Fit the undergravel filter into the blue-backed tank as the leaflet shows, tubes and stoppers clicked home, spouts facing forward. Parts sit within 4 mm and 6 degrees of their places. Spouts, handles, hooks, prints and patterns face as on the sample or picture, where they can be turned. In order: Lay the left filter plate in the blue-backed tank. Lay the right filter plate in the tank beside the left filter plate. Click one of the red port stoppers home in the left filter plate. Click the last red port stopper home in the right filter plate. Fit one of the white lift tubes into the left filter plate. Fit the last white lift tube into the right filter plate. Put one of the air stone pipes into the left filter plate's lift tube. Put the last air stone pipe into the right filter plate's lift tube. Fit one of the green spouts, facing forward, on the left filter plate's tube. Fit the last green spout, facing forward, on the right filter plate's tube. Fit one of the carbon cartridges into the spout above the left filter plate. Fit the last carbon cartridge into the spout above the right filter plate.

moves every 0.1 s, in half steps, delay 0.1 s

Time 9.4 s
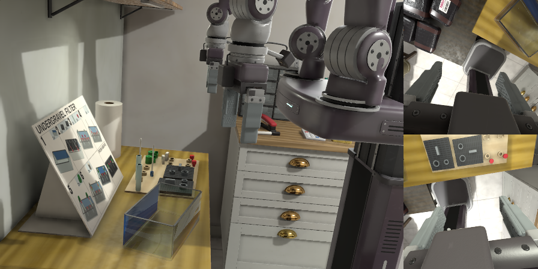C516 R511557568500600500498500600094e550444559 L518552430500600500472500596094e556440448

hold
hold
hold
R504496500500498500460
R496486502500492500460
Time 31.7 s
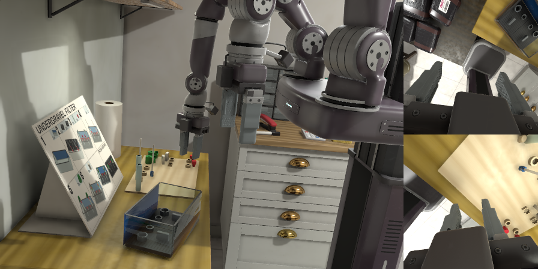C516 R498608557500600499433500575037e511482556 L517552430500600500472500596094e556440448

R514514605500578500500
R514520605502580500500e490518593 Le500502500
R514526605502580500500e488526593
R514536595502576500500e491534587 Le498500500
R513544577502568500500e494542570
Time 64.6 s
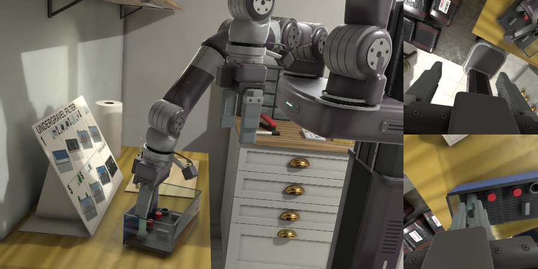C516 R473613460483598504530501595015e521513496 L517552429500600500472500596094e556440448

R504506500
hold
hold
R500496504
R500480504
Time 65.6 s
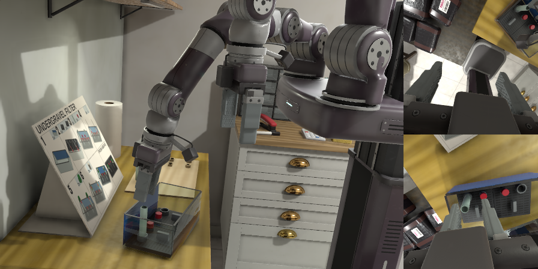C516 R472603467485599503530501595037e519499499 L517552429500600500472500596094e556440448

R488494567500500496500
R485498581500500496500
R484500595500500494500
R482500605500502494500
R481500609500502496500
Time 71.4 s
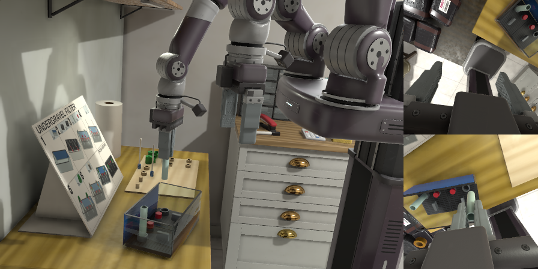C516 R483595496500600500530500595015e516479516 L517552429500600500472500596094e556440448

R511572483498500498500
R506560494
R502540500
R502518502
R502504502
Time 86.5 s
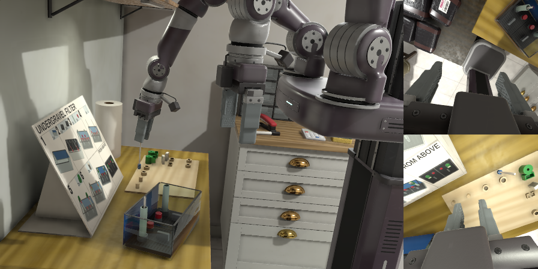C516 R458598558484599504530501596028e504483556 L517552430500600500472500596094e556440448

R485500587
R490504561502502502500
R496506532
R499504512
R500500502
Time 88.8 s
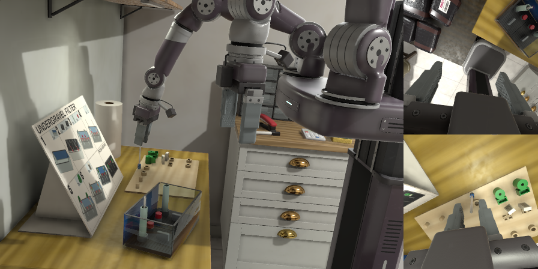C516 R455608575484599505530500595028e501493565 L517552430500600500472500596094e556440448

hold
hold
hold
hold
hold
R502482500
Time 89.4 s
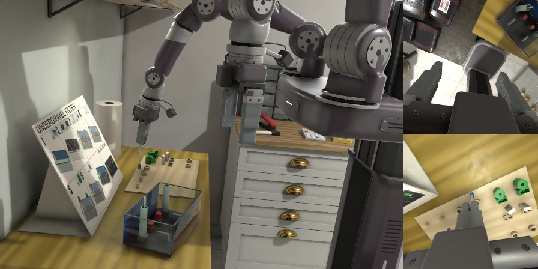C516 R455608575484599505530500595002e501493565 L517552430500600500472500596094e556440448

R502466500
R504454496
R507448486
R514440461
R524436436
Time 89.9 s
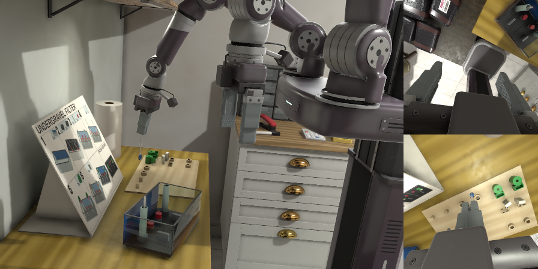C516 R456596571483598505530500595002e505481562 L517552430500600500472500596094e556440448

R531442420
R534454408
R538466401
R540474399
R540480397
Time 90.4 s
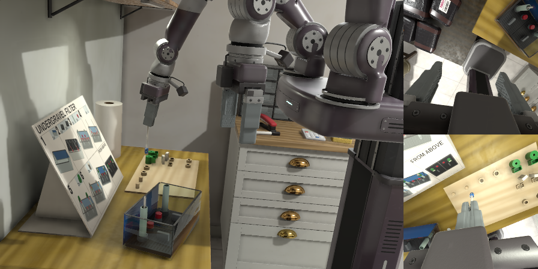C516 R465584546483598506530499595002e512469546 L517552430500600500472500596094e556440448

R540484397
R540488395
R540490397
R540494397
R540496397
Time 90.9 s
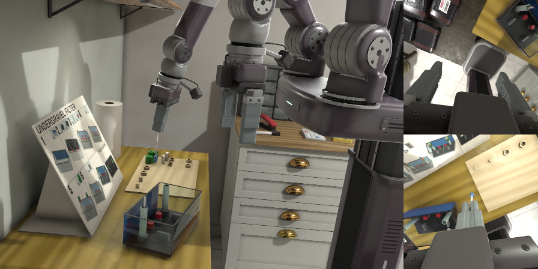C516 R475581518483598506530499595002e520466529 L517552429500600500472500596094e556440448

R538496401
R536498408
R530500426
R523500445
R516508465
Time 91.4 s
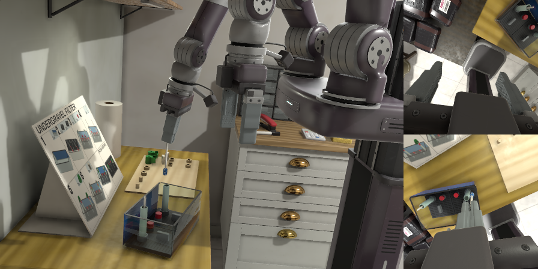C516 R483581496483598506530499595002e526468516 L517553429500600500472500596094e556440448

R509512479
R505508492
hold
hold
hold
hold
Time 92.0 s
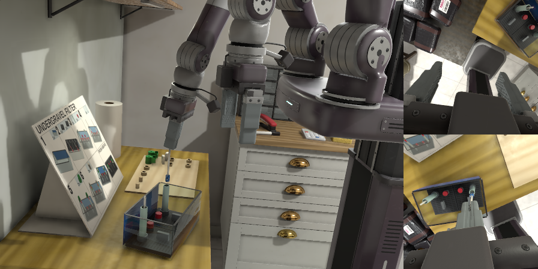C516 R484583493483598506530499595002e526469514 L517553429500600500472500596094e556440448

hold
hold
R502498504
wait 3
R500506502
R498512502
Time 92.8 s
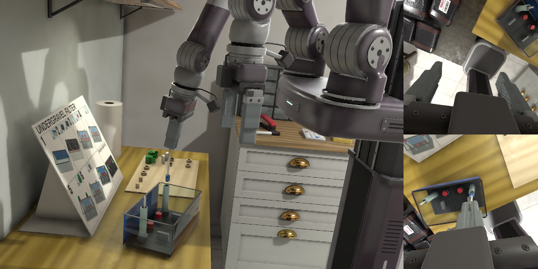C516 R484583493483598506530500595002e526470514 L517552429500600500472500596094e556440448

R498512502
R500510502
R502510504
R504512504
hold
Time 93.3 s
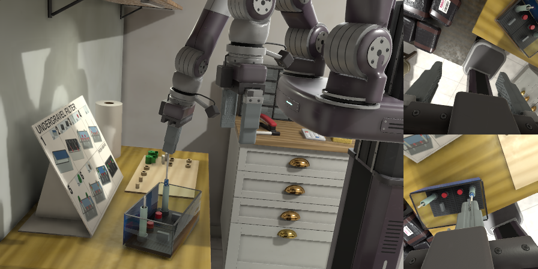C516 R484587493483598506530500595002e524473513 L517552429500600500472500596094e556440448

hold
hold
hold
hold
hold
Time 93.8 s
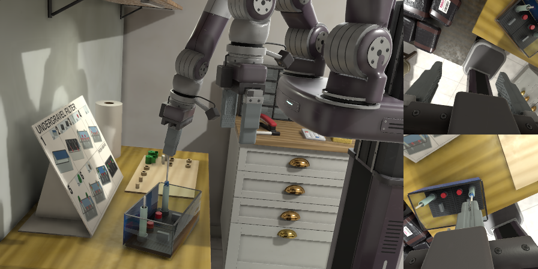C516 R484587493483598506530500595002e524473513 L517552429500600500472500596094e556440448

R502514502
R502530502
R500540502
R502544502
R502546502
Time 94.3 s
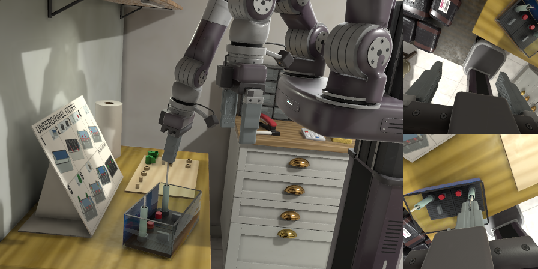C516 R484595493484598506530499595002e522480511 L517553429500600500472500596094e556440448

R504546502
R502538502
R502526502
R502520502
R502514502
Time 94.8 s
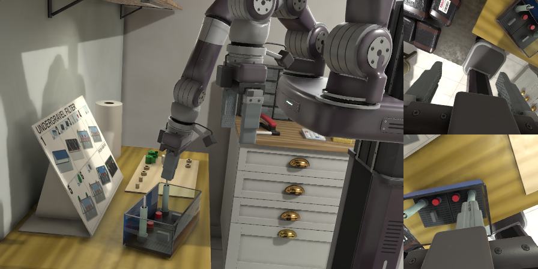C516 R484605493483598506530499595002e520488510 L517552429500600500472500596094e556440448

R502506502
hold
hold
R500500502500500500522
hold
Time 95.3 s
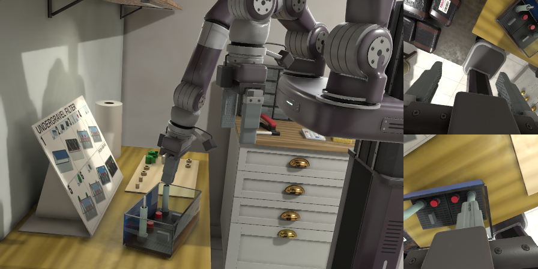C516 R484607493484598506530499595005e520489510 L517553429500600500472500596094e556440448

hold
R502498502
R502488502
R502472504500498500500
R501458512500496498520
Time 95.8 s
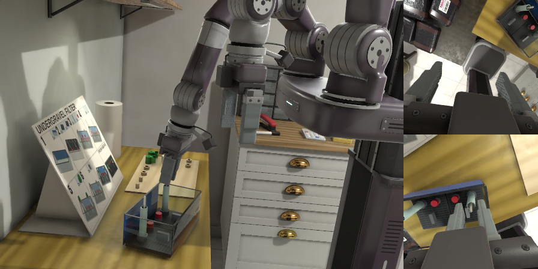C516 R484604494483598506530499595024e520486510 L517552429500600500472500596094e556440448

R496450526500496498500
R492456541500496498500
R493474545
R491490551500496500500
R488498561500496498500
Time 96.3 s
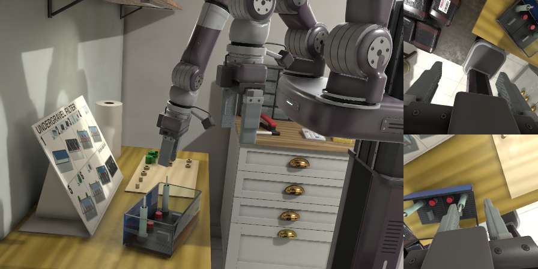C516 R482596504484599505526499597044e519478518 L517552429500600500472500596094e556440448

R485498575500496498500
R481500589500494498500
R480502599500494498500
R478502604500494500500
R478504604500492500500
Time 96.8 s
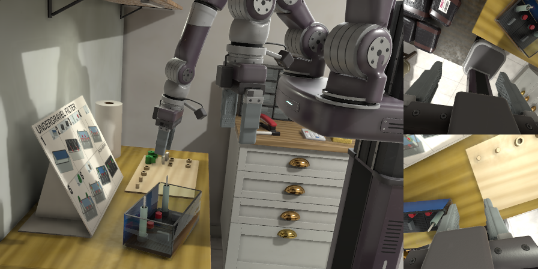C516 R477596528486599503521500598044e512476534 L517552429500600500472500596094e556440448

R478506604502492498500
R478508604502494498500
R478508604500494498500
R478512604500494498500
R478516602502494498500
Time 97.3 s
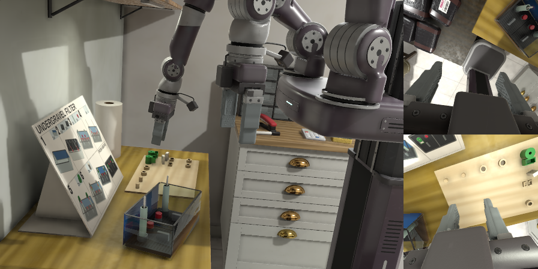C516 R471599556489599501514501599044e506478554 L517552430500600500472500596094e556440448

R480520601502494498500
R480526601502492498500
R480534595502492500500
R482544591502494500500
R485554577500494498500
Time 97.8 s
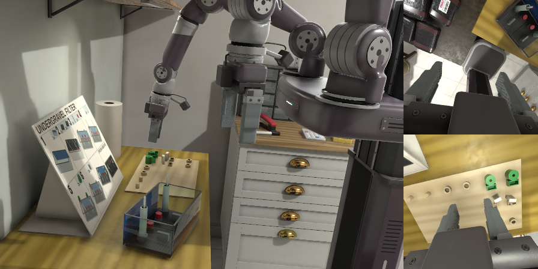C516 R465608582490600500507500600044e503490573 L517552430500600500472500596094e556440448

R489562555500494498500
R494558532502496500500
R499542512
R500524502
hold
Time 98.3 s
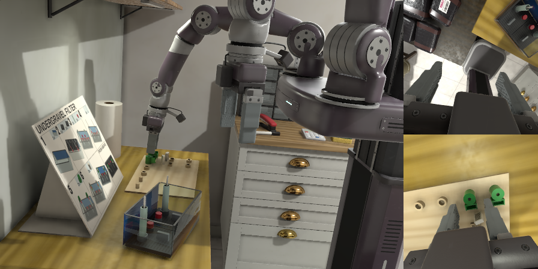C516 R463621590492600500504500600044e502504578 L517552430500600500472500596094e556440448

hold
hold
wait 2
R502498498
R502498496
hold
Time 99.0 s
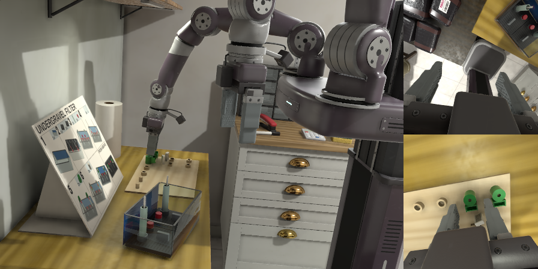C516 R463621590491600500504500600044e502504578 L517552430500600500472500596094e556440448

hold
hold
R500514500
R498528500
R500532500500502500500
R502526500
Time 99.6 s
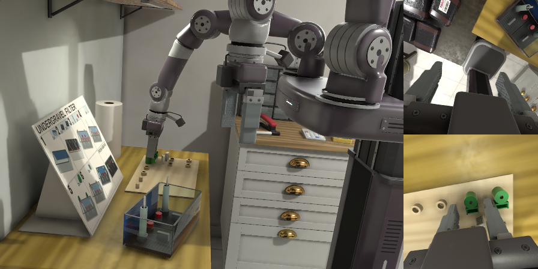C516 R463625590492600500504500600044e502509578 L517552430500600500472500596094e556440448

R502514500
hold
R502498500
R502498500500500500460
R502498500500500500460
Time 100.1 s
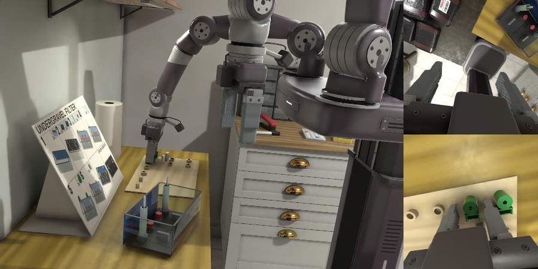C516 R463628590492600500505500600041e502511578 L517552430500600500472500596094e556440448

R500498500500500500474
hold
R502498500
hold
hold
R502484500
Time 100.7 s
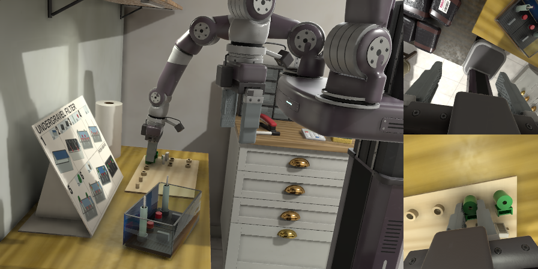C516 R463628590492600500505500600022e502511578 L517552430500600500472500596094e556440448

R502466498
R502454494
R503446486500502500500
R506436464500504500500
R508432439500504500500
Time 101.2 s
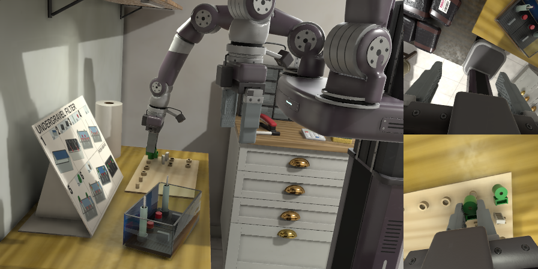C516 R463616586491600501507500600022e502498575 L517552430500600500472500596094e556440448

R509436419500506500500
R510446407498506498500
R512458399498506498500
R512466395498506498500e498462430 Le500502500
R511472393498504500500
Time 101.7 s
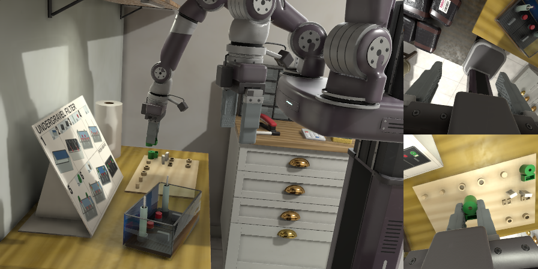C516 R465602561491600502512499599022e503483558 L517552430500600500472500596094e556440448

R513476393498504500500
R513480391498506500500
R511482393498506498500
R513486391498506498500
R513488391498506500500
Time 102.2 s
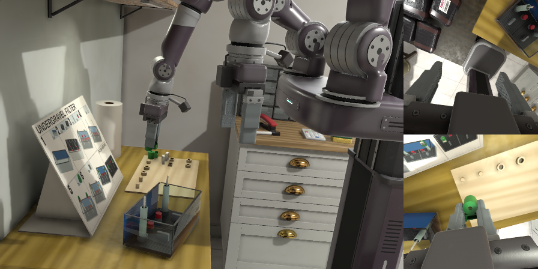C516 R468597532492600502518500598022e506479538 L517552430500600500472500596094e556440448

R511488393498506500500
R511490393498504500500
R513492393498504500500
R513492393498506500500
R513494393498506500500
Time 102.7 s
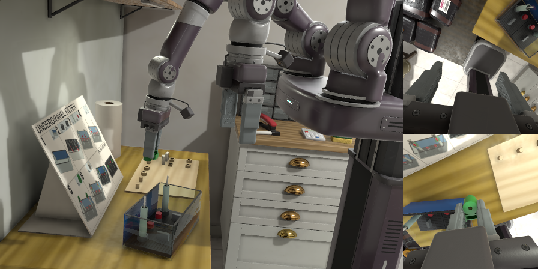C516 R471595503491600502523500597022e512480520 L517552429500600500472500596094e556440448

R511494393498506500500
R513496393498506500500
R514498395
R512498397498504500500
R512498407498506500500
